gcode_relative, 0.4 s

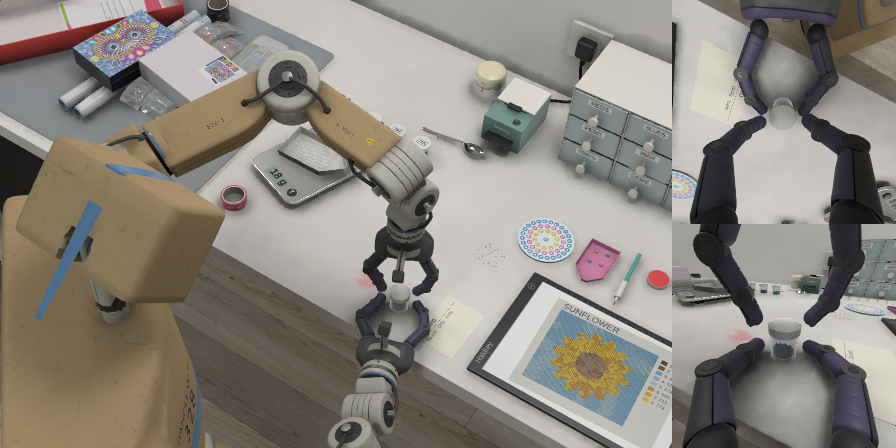R 467 215 12, 41 90 -12, 91 -42 0, 44, tips 0 -31 146, 0 30 146. L 468 221 54, -1 0 -100, -95 32 1, 41, tips 0 29 146, 0 -29 147. Camera 151 -802 1501, 13 62 -77, 98 -19 1

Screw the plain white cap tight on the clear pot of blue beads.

T1 G91 G1 X0.0 Y0.0 Z0.0 A0.0 B0.0 C0.0 S44.3
T2 G91 G1 X1.3 Y-0.6 Z4.9 A0.3 B-0.4 C0.0 S24.9
T2 M100 (thumb) 0.0 -6.7 0.0
T2 M100 (index) 0.0 6.2 0.0
